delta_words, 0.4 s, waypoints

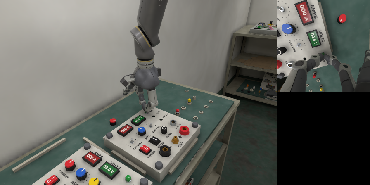R 9 414 644, -2 100 4, -50 -4 86, 0, tips 0 -12 175, 30 125 157, 0 8 178, -30 125 157. Base. Camera 501, -2 48 88, 100 5 0

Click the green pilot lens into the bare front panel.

R down 19 near 1 tipaway 0t500503499i500491507m500493497r500491507 B500500500
